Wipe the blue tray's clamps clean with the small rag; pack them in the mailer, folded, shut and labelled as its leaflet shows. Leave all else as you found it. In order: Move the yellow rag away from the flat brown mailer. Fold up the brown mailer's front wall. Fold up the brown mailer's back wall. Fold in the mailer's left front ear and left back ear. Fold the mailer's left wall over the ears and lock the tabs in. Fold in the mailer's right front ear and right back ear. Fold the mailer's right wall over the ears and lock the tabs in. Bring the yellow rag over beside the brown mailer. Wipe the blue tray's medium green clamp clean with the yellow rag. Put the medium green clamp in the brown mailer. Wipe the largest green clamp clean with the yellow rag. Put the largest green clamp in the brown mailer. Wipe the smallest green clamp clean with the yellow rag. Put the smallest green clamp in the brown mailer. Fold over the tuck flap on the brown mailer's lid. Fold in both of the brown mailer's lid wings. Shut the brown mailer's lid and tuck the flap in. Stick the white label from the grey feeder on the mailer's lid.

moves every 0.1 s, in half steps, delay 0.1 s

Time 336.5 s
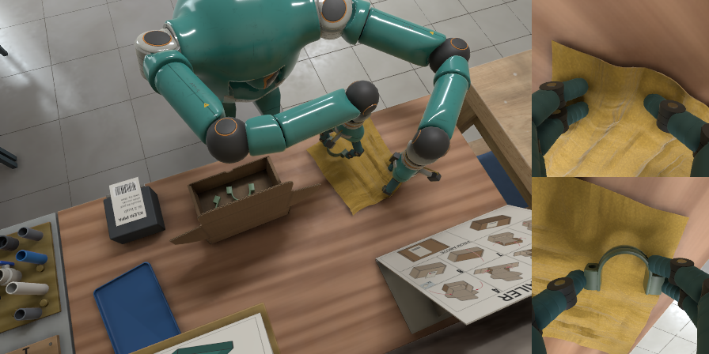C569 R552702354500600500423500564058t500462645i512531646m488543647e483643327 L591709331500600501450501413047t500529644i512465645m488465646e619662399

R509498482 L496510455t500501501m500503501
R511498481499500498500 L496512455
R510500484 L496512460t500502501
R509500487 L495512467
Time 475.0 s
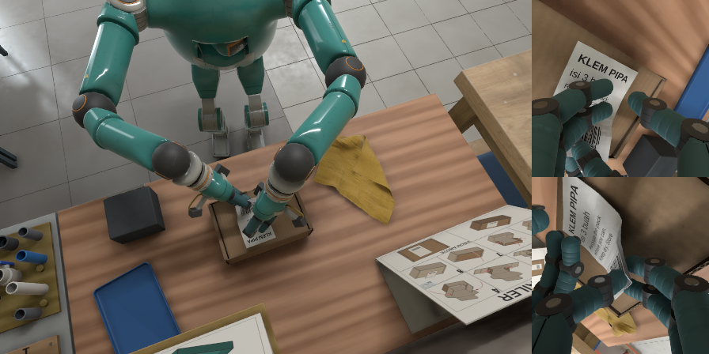C569 R490686306557581488435553554000t500498643i512512649m488509647e399663355 L497681290470589467444455430013t500516646i512485647m488486647e547650373

hold
L500500500
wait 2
R501500506 L503506501
R499498512 L503512501
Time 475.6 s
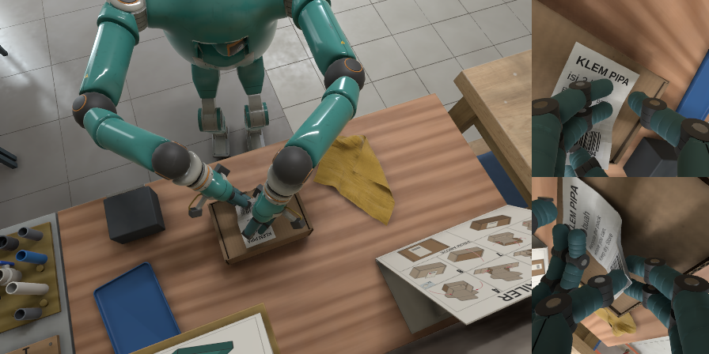C569 R490686306557581488435553554000t500498643i512512649m488509647e399663355 L496682289470589467444455430013t500516646i512485647m488486647e547651373

hold
R499500503
hold
hold
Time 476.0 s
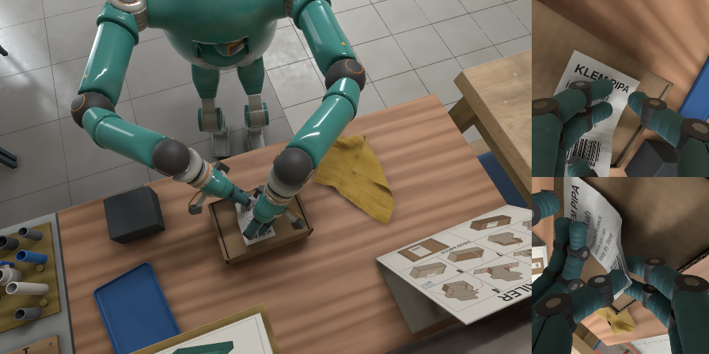C569 R490686308557581488435553554000t500498643i512512649m488509647e398663355 L497684289470589467444455430013t500516646i512485647m488486647e547652373

L500510500
L499522498
L499524498
L498520501
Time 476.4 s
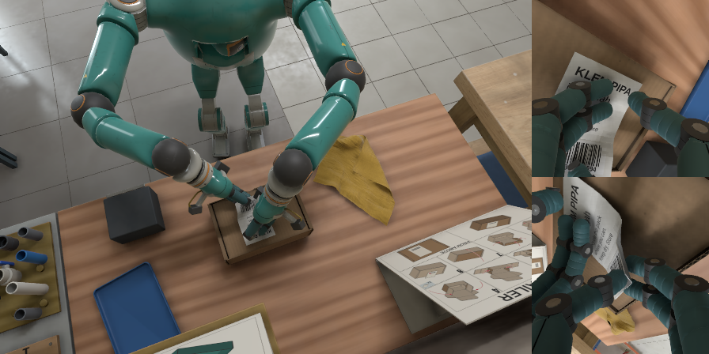C569 R490686308557581488435553554000t500498643i512512649m488509647e398663355 L497686289470589467444455430013t500516646i512485647m488486647e548653373

L500522500t500500499
L499526498
Li500496502
Li500493503m500495502
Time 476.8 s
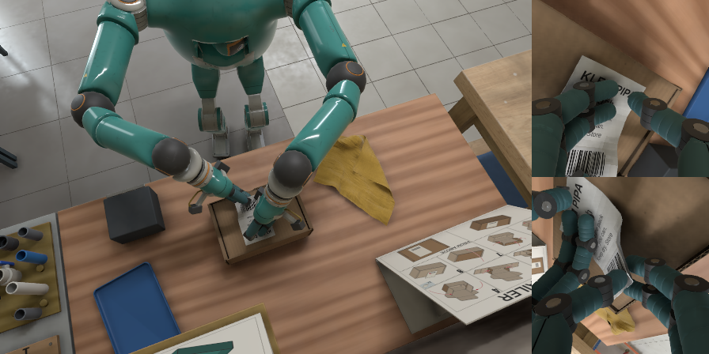C569 R490686308557581488435553554000t500498643i512512649m488509647e398663355 L497687290470589466444455431008t500515645i512491644m488490645e548654373

Li500492504m500494503
Li500491504m500493503
R501500497t500503499i500496499m500499500 Li500490505m500492504
R503498496t500501500i500499500m500499500 L498522496i500489505m500492504
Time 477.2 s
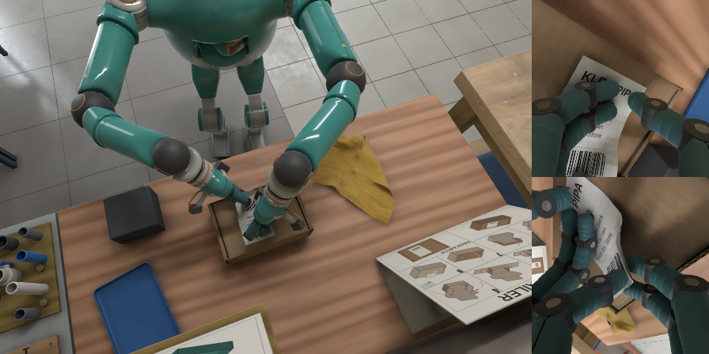C569 R490686308557581488435553554000t500498643i512512649m488509647e398663355 L497688290470589466444455431008t500515645i512491644m488490645e548654373

R503498496t500499500i500501500m500501500 Li500488505m500491504
R505498496t500497500i500502499m500502499 L498526496i500487505
Rt500496500i500503499m500503499 Li500486505m500490504
R504500494t500495500i500504499m500504500 L499528498
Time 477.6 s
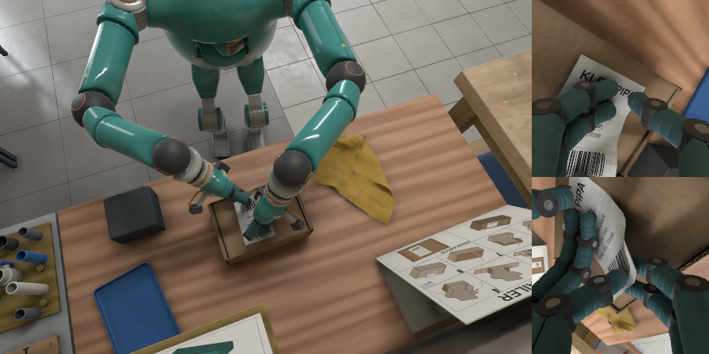C569 R490686308557581488435553554000t500497643i512514649m488510647e399663355 L497687289470589466444455431009t500515645i512490645m488489646e548654373

R504500494t500487501i500508498m500512500 Li500485505m500489503
R502498499t500487502i500506498m500513500 Li500484505m500488503
R496500502t500489502m500512500 L499530498i500483505m500488504
R494500505i500500499m500509499 Li500482505m500487504
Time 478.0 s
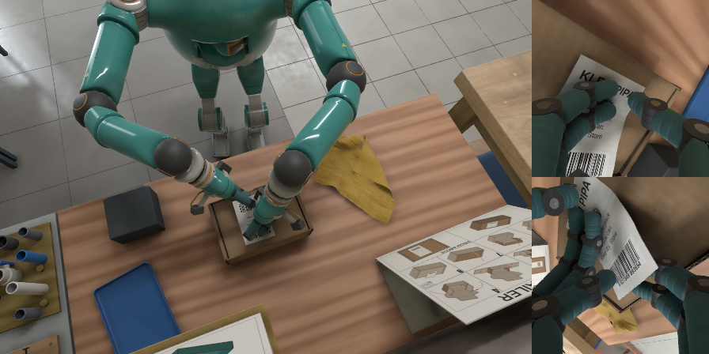C569 R491685308557581488435554554017t500485644i512521647m488518647e400662354 L497687289469589466444454431009t500515645i512490645m488489646e548654373

R491498509m500508500 L499530498
R489498510m500507500 Li500481506m500486504
R490498507t500499500i500499500m500499500 L501530497i500481506
R494502505m500494500 Li500480506
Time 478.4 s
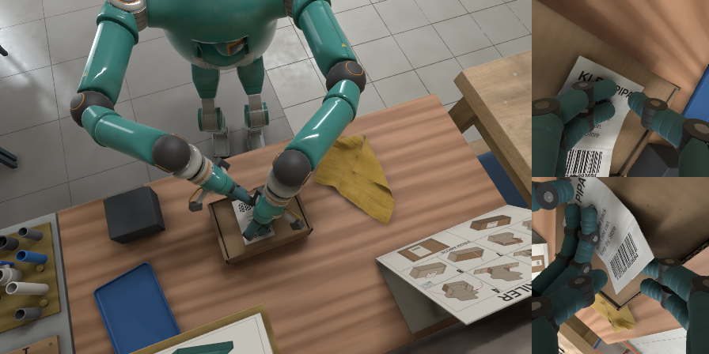C569 R489685309557581488435554554027t500480645i512521646m488526646e398663355 L497687289470589466444454431010t500515645i512489645m488488646e548654373

R495502507 Lm500486504
Li500479506
Lm500485504
Li500479506
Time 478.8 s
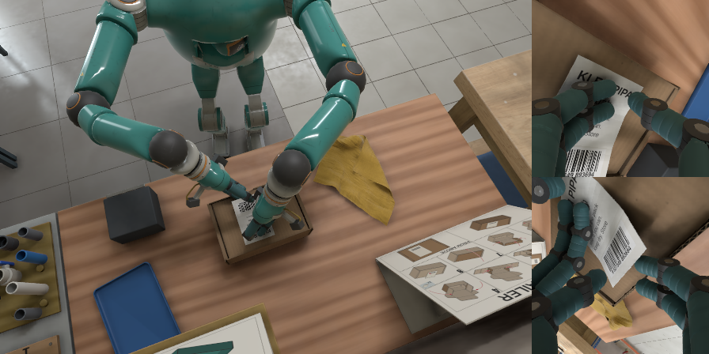C569 R488684311557581488435554554025t500479645i512521646m488521646e396663355 L496687289470589466444454431011t500515645i512488645m488487646e548654373

Li500478506
Lm500485505
Li500477507
R500502496
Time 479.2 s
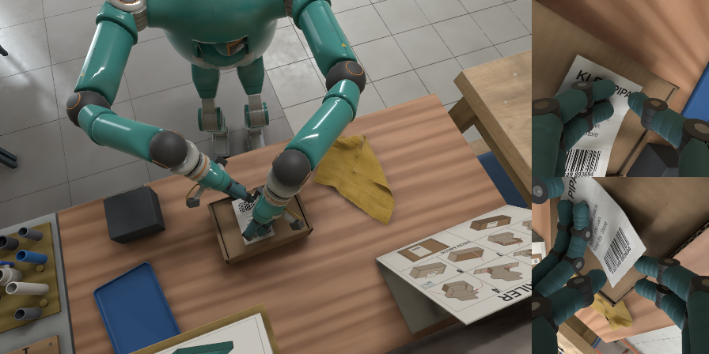C569 R488685311557581488435553554024t500479645i512520646m488520646e396663355 L496687289470589465444454431011t500515645i512488646m488487646e548654373

R501504493 Lm500485504
Li500477506m500485504
hold
hold
R495502507 Li500476506
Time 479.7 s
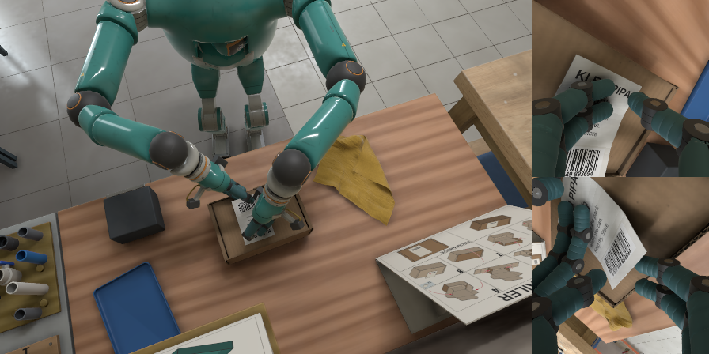C569 R488685311557581488435553554024t500479645i512520646m488520646e396663355 L496687289470589465444454431012t500515645i512487646m488486647e548654373

R488500517e477494502
R481498520
R476492523
R464478522501504502500 Li500475505
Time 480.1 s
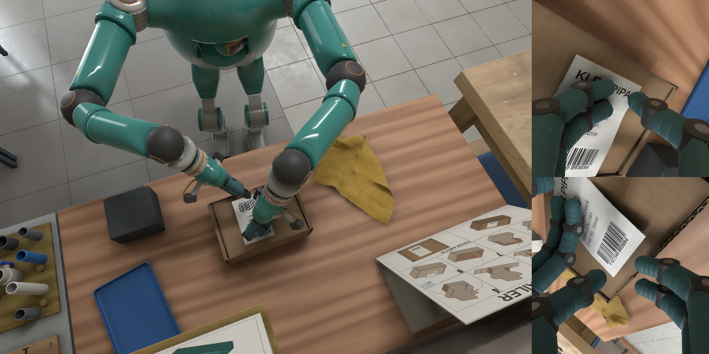C569 R486684314557581488435554554024t500479645i512520646m488520646e392662356 L496687289470589465444454431012t500515645i512487646m488486647e548654373

R450462516500510504500
R437452495497520508500
R431450473496532511500 Lm500485503
R429450464495538513500
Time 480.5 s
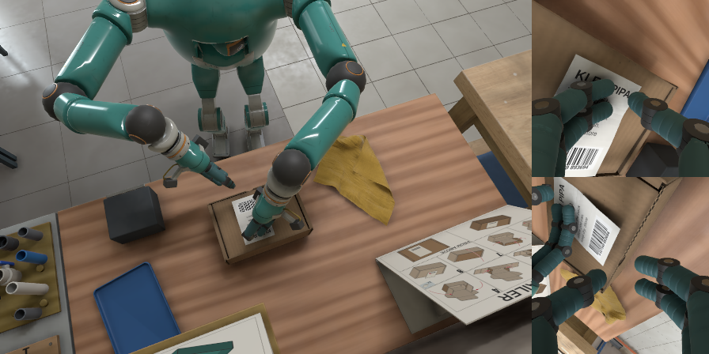C569 R473675317552583480440552561024t500479645i512520646m488520646e381655358 L496687289469589465444454431012t500515645i512487646m488486647e548654373

R428452462495538513500 Li500475505
R430450461494538514500
R431450463494540514500 Li500474506
R436454464495536512500 Lm500486504
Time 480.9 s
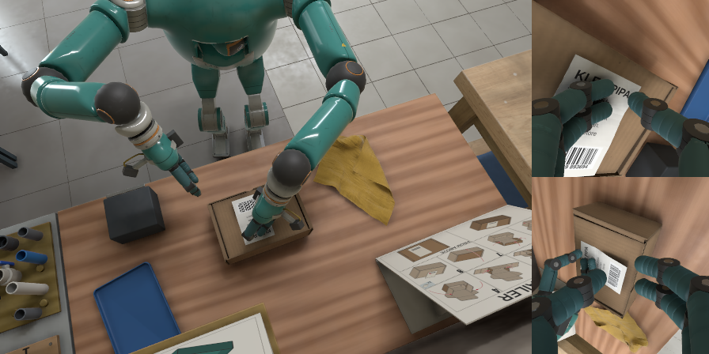C569 R459665309537586465453550573024t500479645i512520646m488520646e378648360 L496687289469589465444454431013t500515645i512487646m488485647e548654373

R441460466495532512500
R456470473496526511500 Lm500487504
R469480482496518506500
R486492489499508503500
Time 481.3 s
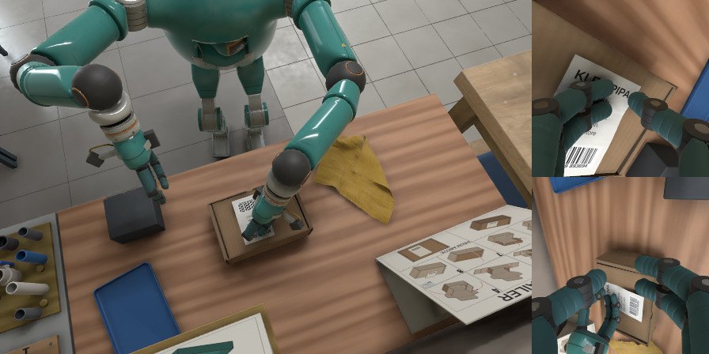C569 R446656303520587455467549581024t500479645i512520646m488520646e377641362 L496686289469589465444454431013t500515645i512486646m488485647e548654373

hold
hold
hold
L504522500m500488503
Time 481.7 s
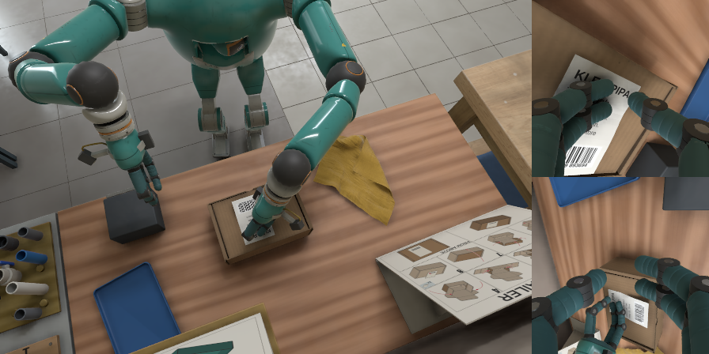C569 R443654302517587454470550581024t500479645i512520646m488520646e377640362 L496686289469589465444454432013t500515645i512486646m488485647e548654373

L504508500
L505496502504494498500i500474505m500489503
L508488503504486498500m500493502
R500500500 L509494500504472500500i500482502m500501500
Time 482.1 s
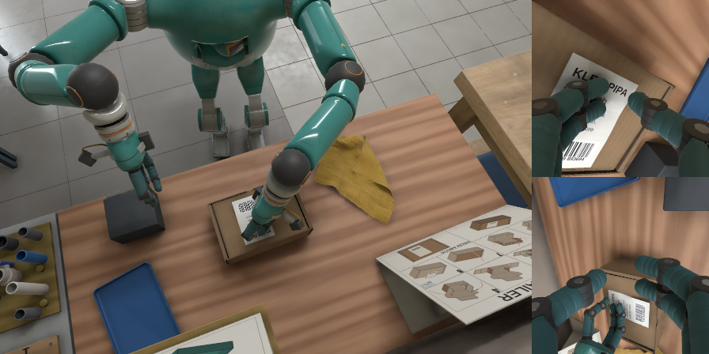C569 R443655302517587454470549581024t500479645i512520646m488520646e377640362 L496685289471589466445455430020t500515645i512480649m488477649e548653373

L510502497504458498500i500490501m500509498
L511506499504454498500i500496500m500510497
L511506499502452499500i500500499
L510506497502452499500i500503499m500504498
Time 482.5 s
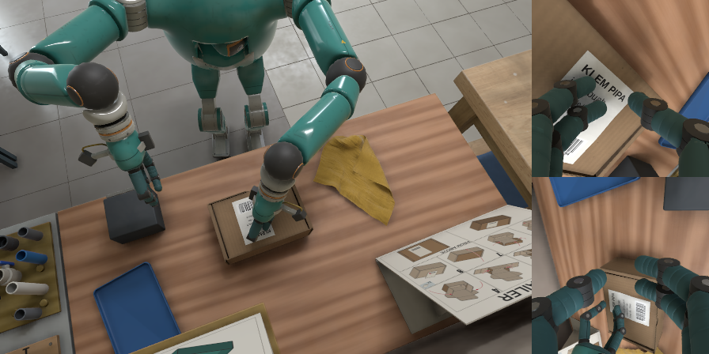C569 R443655302517587454469549581024t500479645i512520646m488520646e377640362 L498684289481590461465457417023t500515645i512470651m488482648e548651373

L510504497502454499500i500505499
L510502497503454496500i500507499m500501500
L507502496503454496500i500509498
L507500496502454499500i500509497
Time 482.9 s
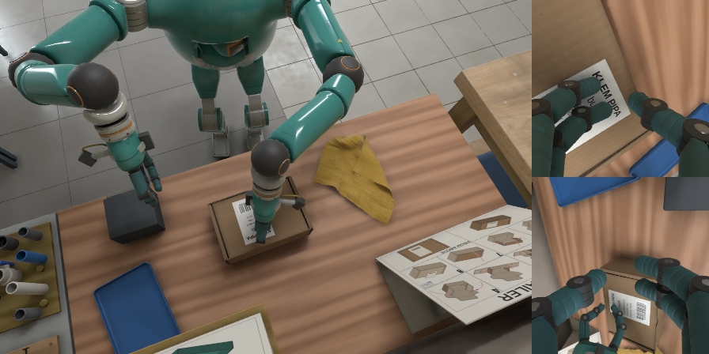C569 R444655302517587454469549581024t500479645i512520646m488520646e377640362 L501684288499591458499458409017t500515645i512477649m488486647e543648372

L507500496502454499500i500507498
L509502496501460497500
L505502497501470497500
L502500499500484500500
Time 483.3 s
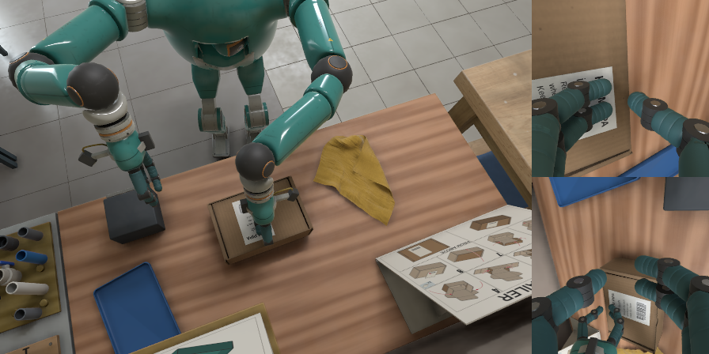C569 R444655302517587454469549581024t500479645i512520646m488520646e377640362 L503684288511591461525459412013t500515645i512485647m488486647e538647371

Li500501500
hold
hold
L501522502502500499500
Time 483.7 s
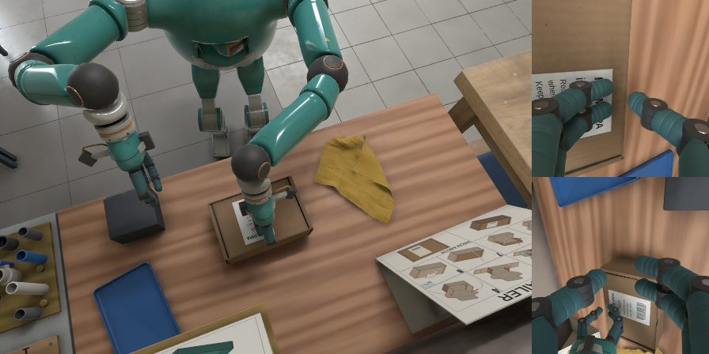C569 R444655302517587454469549581024t500479645i512520646m488520646e377640362 L503684288514591462532459414013t500515645i512486647m488486647e536647371

L501540502
L500532500
L503518496
L504498494i500494503m500494503
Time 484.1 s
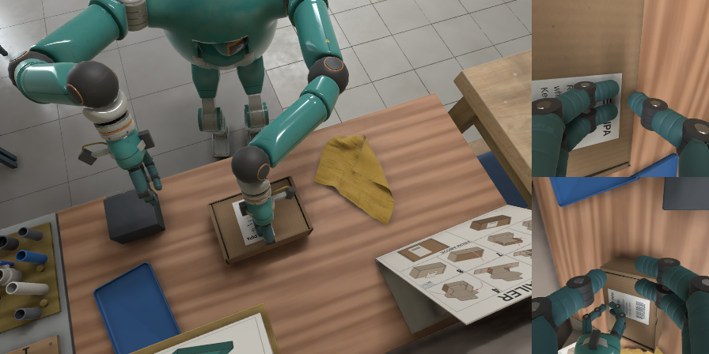C569 R444654302517587454469550581024t500479645i512520646m488520646e377640362 L503688288514591462532459414008t500515645i512491644m488491644e537649371

L498480492i500493503m500493503
L471484485i500494502m500494502
L444498481i500499500m500499500
L457520485m500501500
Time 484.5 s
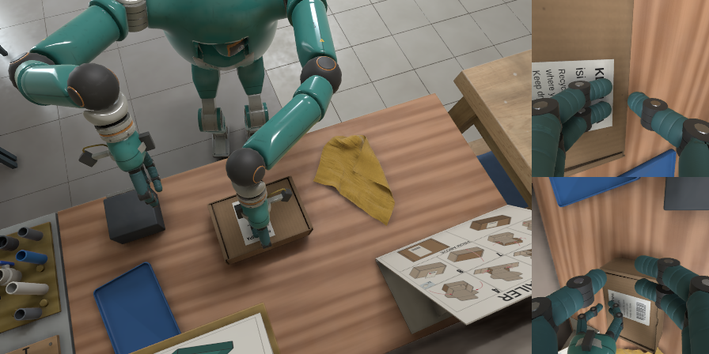C569 R444655302517587454469549581024t500479645i512520646m488520646e377640362 L499685286514592463532460414014t500515645i512484647m488484647e532647370

L486532494i500502499
L502528499
L504520498
L505500496i500495503
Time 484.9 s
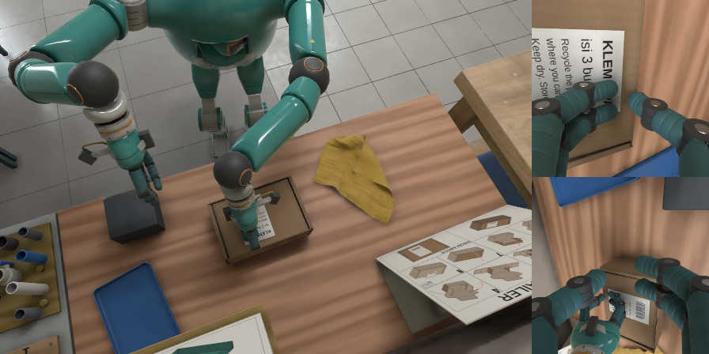C569 R444654302517587454469550581024t500479645i512520646m488520646e377640362 L495687285514591462532459414008t500515645i512490644m488491645e525648370

L504482498i500494503m500493503
L494482523i500495502m500494502
L484494545i500499500m500498500
L489520537m500501500
